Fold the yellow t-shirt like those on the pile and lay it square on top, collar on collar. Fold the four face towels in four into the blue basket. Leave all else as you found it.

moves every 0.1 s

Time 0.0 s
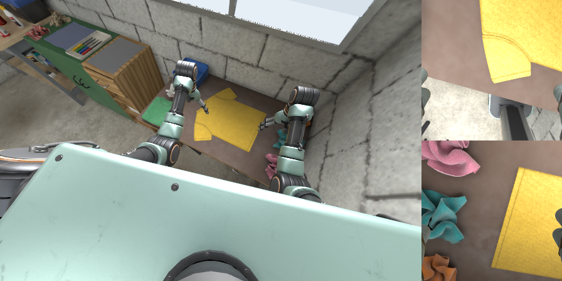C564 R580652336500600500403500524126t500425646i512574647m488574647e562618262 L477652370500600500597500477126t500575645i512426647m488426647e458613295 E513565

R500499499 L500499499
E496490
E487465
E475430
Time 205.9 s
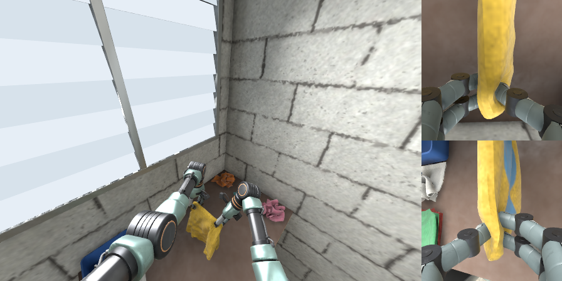C527 R508659348448585495560540569003t500492642i512512646m488512645e542624272 L481661374494600493429491430004t500510642i512489645m488488645e463591301 E500528

hold
hold
hold
hold
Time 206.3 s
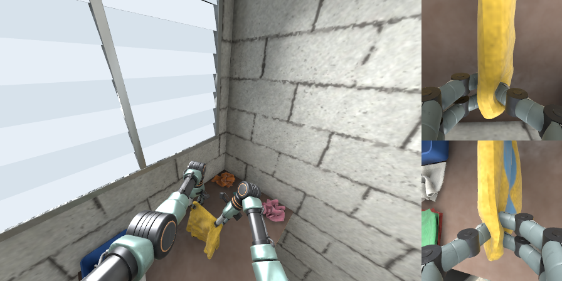C527 R508659348448585495560540569003t500492642i512512646m488512645e542624272 L481661374494600493429491430004t500510642i512489645m488488645e463591301 E500528

hold
hold
hold
hold
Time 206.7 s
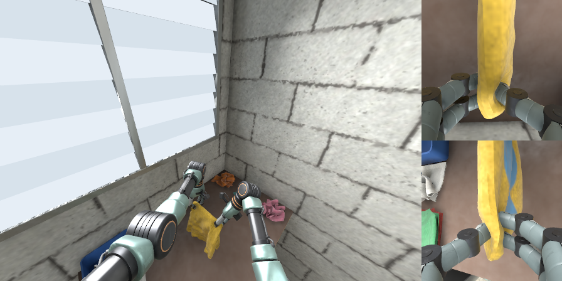C527 R508659348448585495560540569003t500492642i512512646m488512645e542624272 L481661374494600493429491430004t500510642i512489645m488488645e463591301 E500528

hold
hold
hold
hold
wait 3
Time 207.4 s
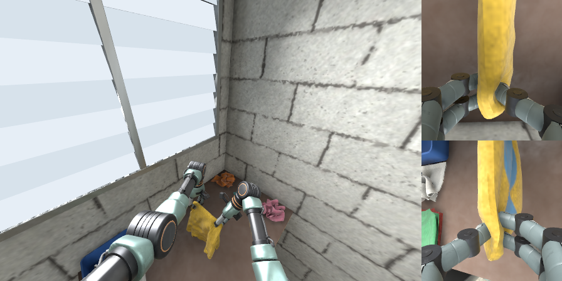C527 R508659348448585495560540569003t500492642i512512646m488512645e542624272 L481661374494600493429491430004t500510642i512489645m488488645e463591301 E500528

R502497506504497498500 L499496501502496498500
R505494513508493496500 L498493504504491496500
R506493517509491494500 L497492505505489495500m500520490
R506494517509491494500 L497493505505489495500
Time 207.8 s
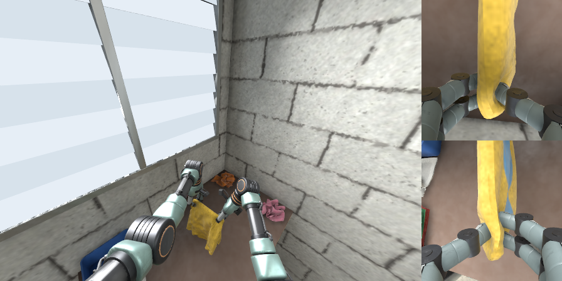C527 R510657354454589499555529578003t500492642i512512646m488512645e542622275 L481659376500600499438499422004t500510642i512489645m488488645e462594300 E500528

R506493517510491495500t500522487m500478490 L497492505505489495500
R506493517510492495500 L498492505505489495500
R506493516509492494500 L499493504504490495500
R506493517509492494500 L499492505504490495500
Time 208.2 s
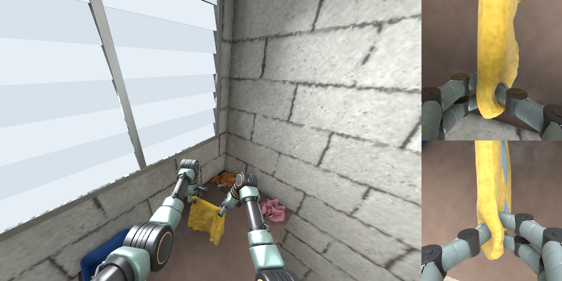C527 R513655362461592506546514587002t500493642i512512646m488512646e542619280 L480656380507600505450508414003t500509642i512489645m488488645e460598298 E500528

R506493518510491494500 L499492505505489495500
R505494518510491495500t500522487 L499493505505489494500
R504494517510491495500m500478489 L499493504505489494500
R505493517510491494500t500522487i500477489 L500492505505489495500
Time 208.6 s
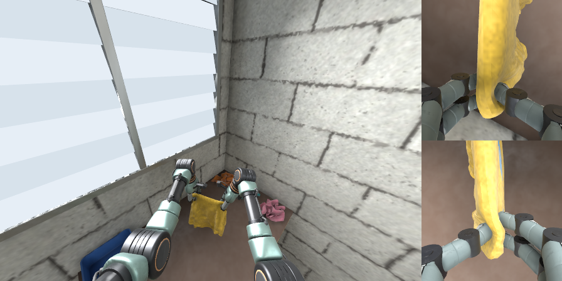C527 R515653370466593514535498594002t500493642i512512646m488512646e542616283 L480653382513598514466518408003t500509642i512489645m488488645e459602296 E500528

R505493517509492494500 L500492505505489495500
R505493518509492495500 L500493504505489495500
R504493518509492495500 L500493504505489495500
R504494517510491494500t500522487 L502493504504489495500
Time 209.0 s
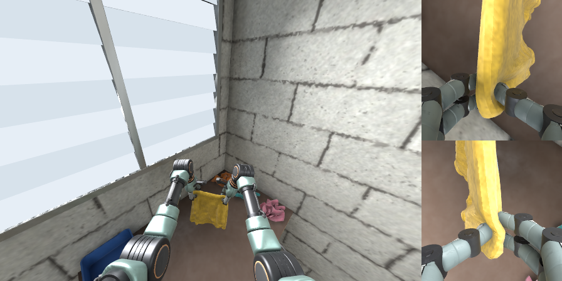C527 R517650378472593522523484596001t500493642i512512646m488512646e542613287 L480651385517596523482526405003t500509642i512489645m488488645e459605293 E500528

R504494517510491494500 L502493504504489495500
R504494518510491494500 L502492505505489495500
R504493518510492495500 L502492505505490495500
R503494516509492495500 L502493504505490495500
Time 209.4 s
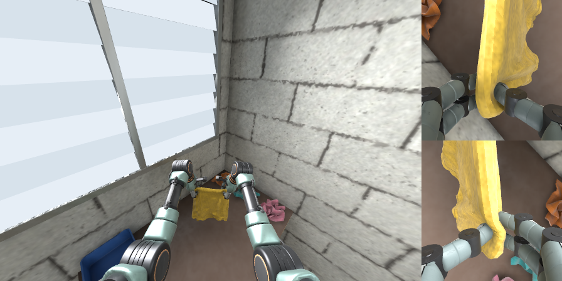C527 R519648386476592532509469595001t500494641i512512646m488512646e542610289 L481648388520593531498532405003t500509642i512489645m488488645e459607291 E500528

R502496509505495497500
R501497503 L500497499501497499500
hold
hold
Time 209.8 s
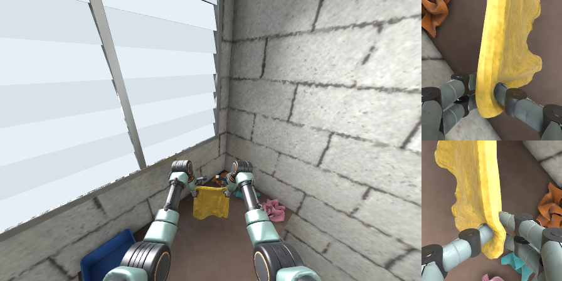C527 R519648388476591534505467594001t500494641i512512646m488512646e542609290 L482647389520592534503534406003t500509642i512489645m488488645e459608290 E500528

hold
hold
L500499499
hold
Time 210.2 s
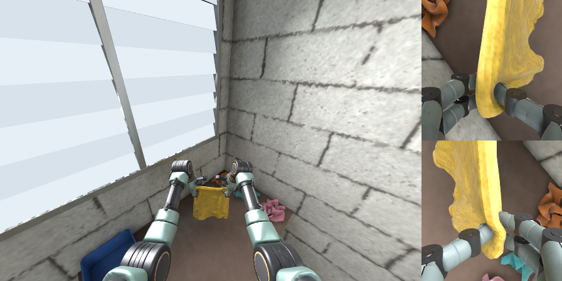C527 R519648388476591534505467594001t500494641i512512646m488512646e542609290 L482648389520592534503534406003t500509642i512489645m488488645e459608291 E500528

L500499499
hold
R500499498
hold
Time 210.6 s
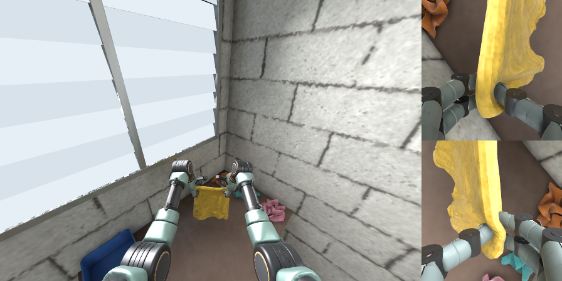C527 R519648388476591534505467594001t500494641i512512646m488512646e542609290 L482648389520592534503534406003t500509642i512489645m488488645e459608291 E500528

hold
hold
hold
B499499502
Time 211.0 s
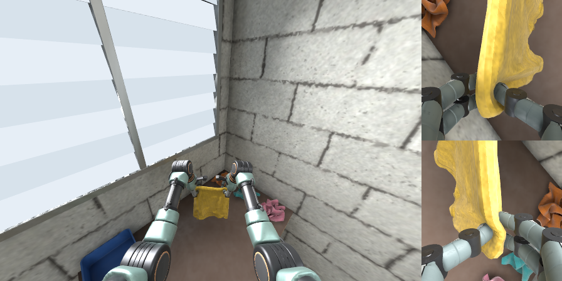C527 R519648388476591534505467594001t500494641i512512646m488512646e542609290 L482648389520592534503534406003t500509642i512489645m488488645e459608291 E500528

B493497508
B485494519
B475490532
B467486543
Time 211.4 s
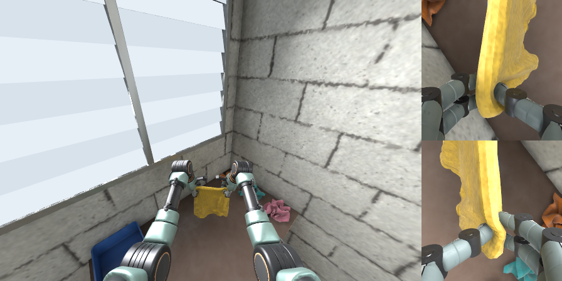C528 R519648387476591533505467594001t500494641i512512646m488511646e543609289 L482648387520592534503534406003t500509642i512489645m488488645e460608290 E500528

L500496494 B458481554
B452478562
B446475570
B442473576
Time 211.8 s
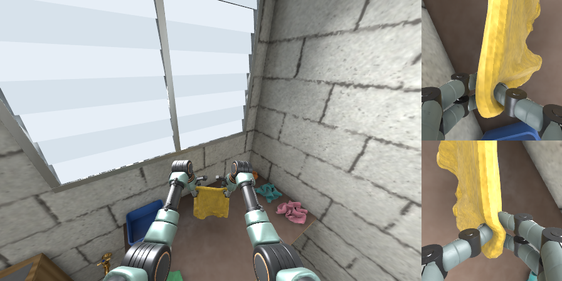C527 R519648388476591534505467594001t500494641i512511646m488511646e543609291 L482648388520592534503534406003t500508642i512489645m488488645e461608294 E500528

B441471578
B438470582
B439470581
B440471580
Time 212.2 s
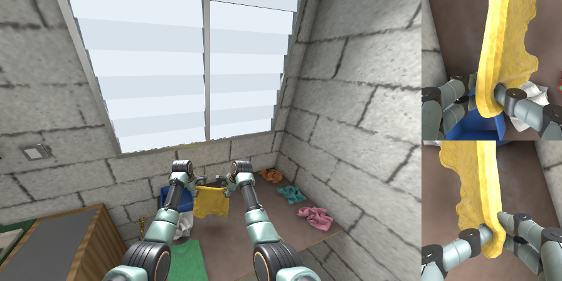C527 R519648388476591534505467594000t500493642i512511645m488511645e544609293 L482647389520592534503534406003t500508642i512489645m488488645e461608296 E500528

B442472577
B445474572
Li500521490 B450477565
B457480557
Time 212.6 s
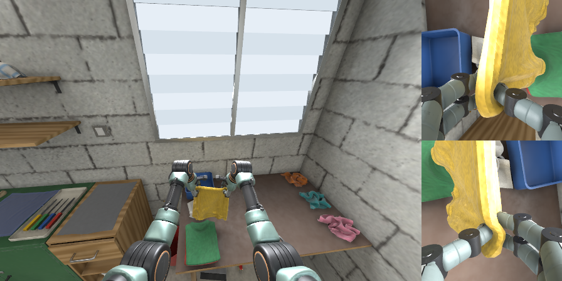C527 R519648389476591534505466594000t500493642i512511645m488511645e543609293 L482647390520592534503534406002t500508642i512489645m488488645e460608295 E500528

Lt500478487 B463484549
Lm500521490 B472488537
B481492525
B491496513
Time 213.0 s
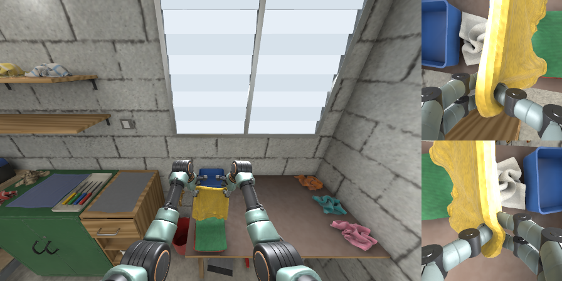C527 R519648389476591534505466594000t500493642i512510645m488511645e542609293 L482647390520592534503534406002t500508642i512489645m488488645e459608294 E500528

hold
hold
hold
hold
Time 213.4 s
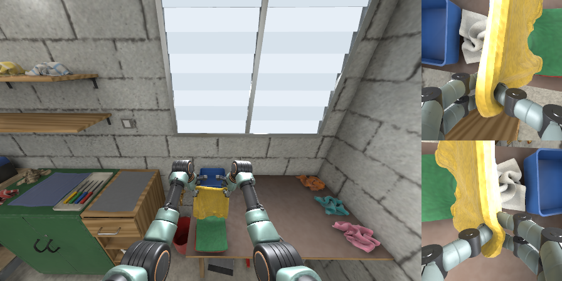C527 R519648388476591533505467594000t500493642i512510645m488511645e542609289 L482648389520592534503534406002t500508642i512489645m488488645e459608290 E500528

hold
hold
hold
hold
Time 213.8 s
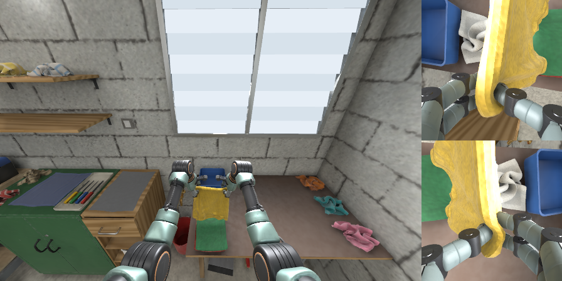C527 R519648388476591534505467594000t500493642i512510645m488511645e542609291 L482647389520592534503534406002t500508642i512489645m488488645e459608291 E500528

hold
hold
hold
L500498497
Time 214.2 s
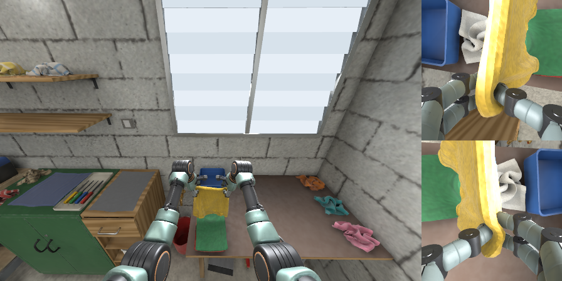C527 R519648388476591534505467594000t500493642i512510645m488511645e542609290 L482648389520592534503534406002t500508642i512489645m488488645e459608291 E500528

hold
hold
hold
hold
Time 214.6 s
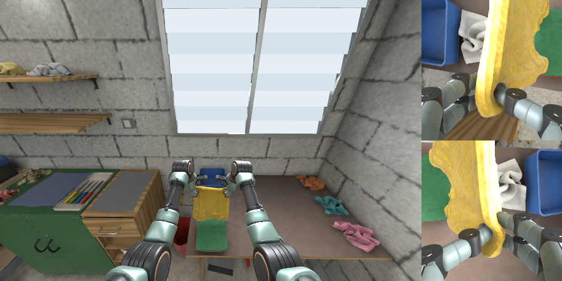C527 R519648388476591534505467594000t500493642i512510645m488511645e542609290 L482648389520592534503534406002t500508642i512489645m488488645e459608291 E500528

hold
hold
hold
hold
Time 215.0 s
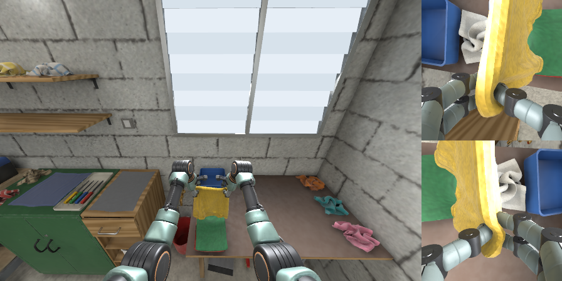C527 R519648388476591534505467594000t500493642i512510645m488511645e542609290 L482648389520592534503534406002t500508642i512489645m488488645e459608291 E500528

hold
hold
hold
hold
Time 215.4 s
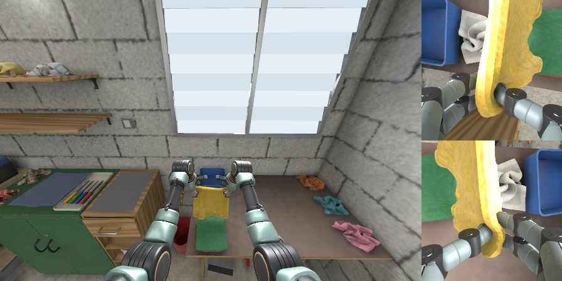C527 R519648388476591534505467594000t500493642i512510645m488511645e542609290 L482648389520592534503534406002t500508642i512489645m488488645e459608291 E500528

hold
hold
hold
hold
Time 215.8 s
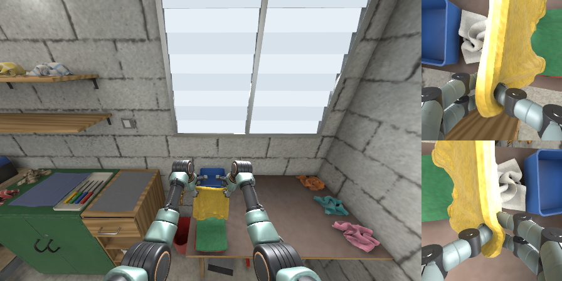C527 R519648388476591534505467594000t500493642i512510645m488511645e542609290 L482648389520592534503534406002t500508642i512489645m488488645e459608291 E500528

hold
hold
hold
hold
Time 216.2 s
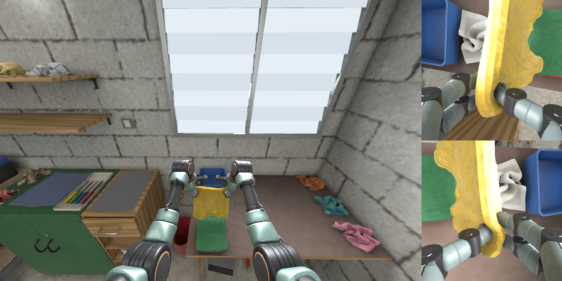C527 R519648388476591534505467594000t500493642i512510645m488511645e542609290 L482648389520592534503534406002t500508642i512489645m488488645e459608291 E500528

hold
hold
hold
R500499507502500499500 L500499507502500500500
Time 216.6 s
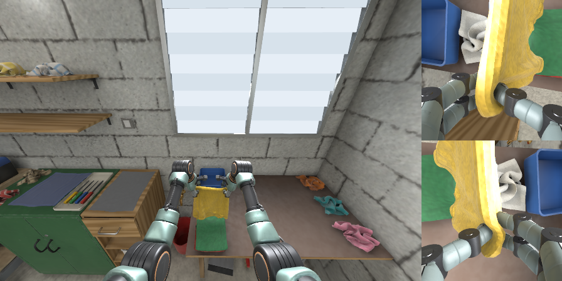C527 R519648389476591534505466594000t500493642i512510645m488511645e542609290 L482648389520592534503534406002t500508642i512489645m488488645e459608291 E500528

R501499516505501499500 L500499516505500500500
R501499521506501498500 L500499521506500500500
R501499522506501498500 L501500522506499499500
R501498521506501498500 L501499521506499499500
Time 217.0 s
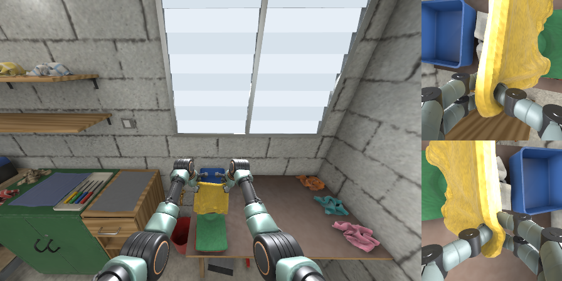C527 R519648398479589541506459591000t500493642i512510645m488511645e542604294 L482648398520589541504541409002t500508642i512489645m488488645e458604294 E500528

R501499520507501499500 L501500519506500499500
R501503520509501499500 L501503520508500500500
R501508520510501499500 L500507520510499500500
R501511519511501500500t500522487 L500510519511498500500
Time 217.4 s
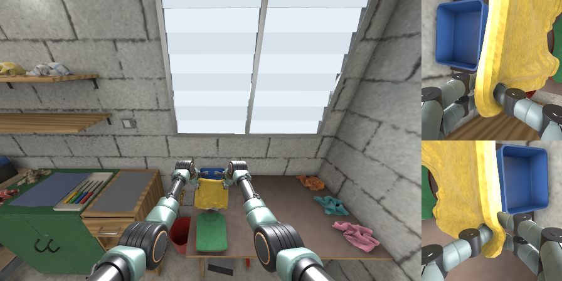C527 R520651407481583552506448585000t500494642i512510645m488511645e543600297 L483650408520583551504552415002t500508641i512489645m488488645e457598298 E500528

R500511518510501500500 L500512517510499499500
R500513507506501500500 L500512508506499499500i500521489
R500511497 L499512497
R500514489m500478489 L499513490500500500500
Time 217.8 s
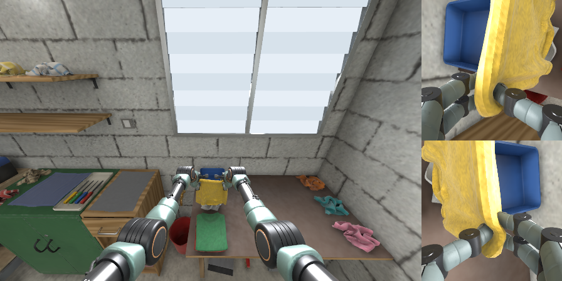C527 R520656410482580558507443582000t500494642i512511645m488511646e544598298 L483656411520579557506557418002t500508641i512489646m488488645e456596299 E500528

R500512488499499500500 L499512487
R500511483497499500500 L499511482497500500500
R501509480495500500500 L500509479495500500500
R500510477494500500500 L500509478494501500500
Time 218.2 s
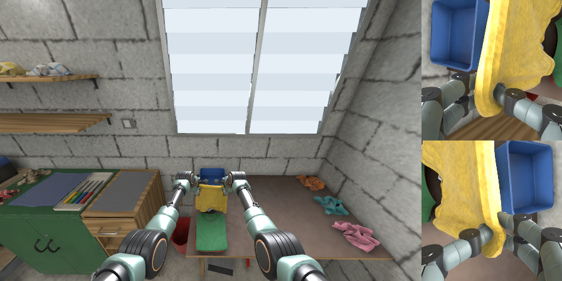C527 R520662404481582554507447584000t500494642i512510645m488511646e543603295 L483662405520582553505553416002t500508641i512489646m488488645e457603296 E500528

R500509477494499500500 L500509477494501500500
R500509477496499500500 L499509477496500500500
R500511477497500500500 L500511477497500500500
R500512477498500500500 L500512477497500500500
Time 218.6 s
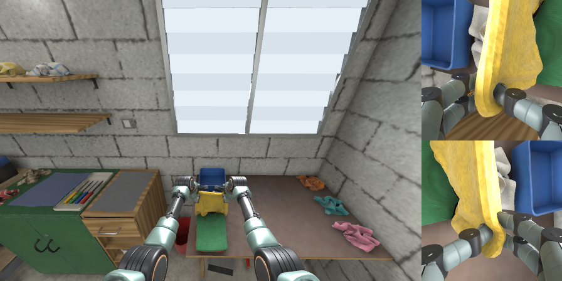C527 R520667395481585549507452587000t500494642i512510645m488511646e542611289 L483666396521585548505548413002t500508641i512489645m488488645e458610289 E500528

R500512478498499500500 L500512478497501500500
R500512480499499502500 L499512479499501498500
R500513480499499505500 L499512480500501495500
R501513480500498506500 L499513480500501494500
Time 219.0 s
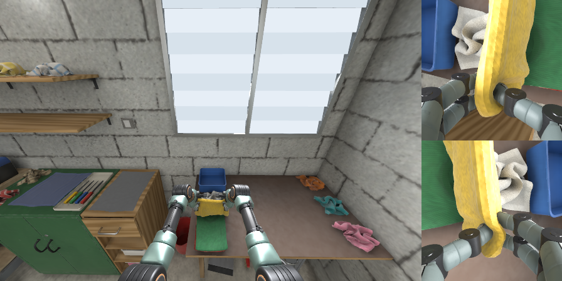C527 R519673387475585547508454588000t500494642i512510645m488511646e543619279 L482673387526585546505547412002t500508641i512489646m488488645e457619280 E500528

R501512481500498506500 L499512482500502494500
R501513481500498506500 L499514481500502494500
R501512482501499506500 L498512482500501494500
R501507488 L499507488
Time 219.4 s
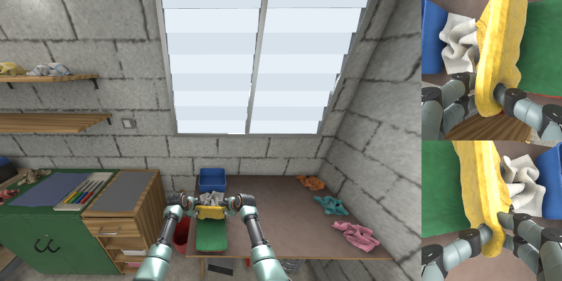C527 R520678380468582547510454588000t500494642i512510645m488511645e545624274 L482678381533583546507546411002t500508641i512489646m488488645e455623275 E500528

L500502495500500498500
R500499500500499500500
hold
hold
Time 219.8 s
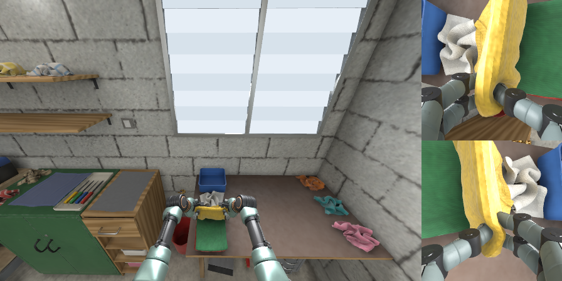C527 R520678380468582547509454588000t500494642i512510645m488511645e545624273 L482678381533582546507546411002t500508641i512489646m488488645e455624274 E500528

hold
hold
hold
hold
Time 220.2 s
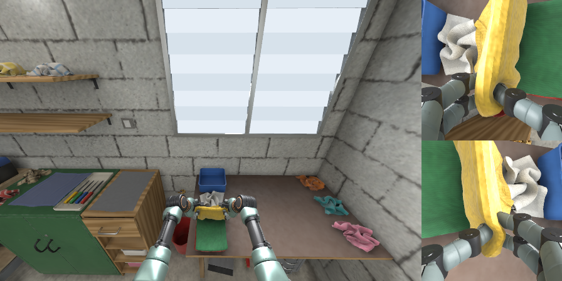C527 R520678380468582547509454588000t500494642i512510645m488511645e545624273 L482678381533582546507546411002t500508641i512489646m488488645e455624275 E500528

hold
hold
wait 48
R501505491501500503500 L499504491501501498500
R501511483502499505500 L499511484502501495500
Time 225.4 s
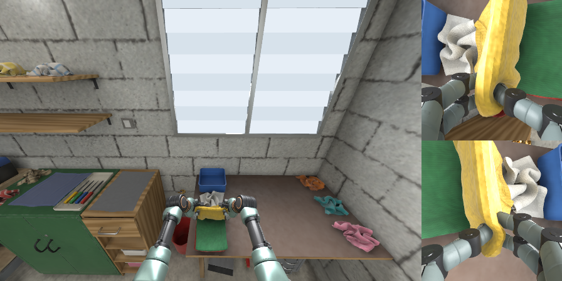C527 R520679379467582547510454588000t500494642i512510645m488511645e545625272 L482679380534582546507546412002t500508641i512489646m488488645e455624273 E500528

R501514478502499506500 L498515479503501493500
R500512480503499506500 L498512480503501493500
R501514480503499507500 L498514479503501494500
R501514481503499507500 L499514481503501494500
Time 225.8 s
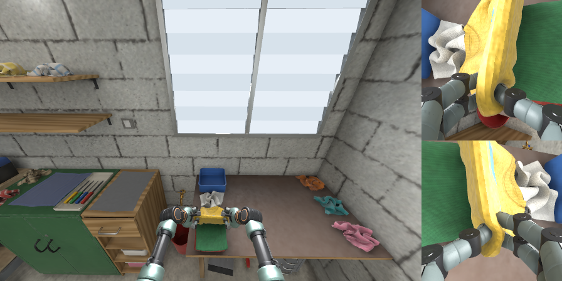C527 R520685372459577549513451586000t500494642i512510645m488511645e548630264 L482685372542577548510549413002t500508641i512489646m488488645e452630265 E500528

R501514482503499504500 L500514482503500496500
R500513483504500502500 L500513483504500498500
R500513483505501501500 L500513482505499499500
R500513482505501501500 L499512482505499499500
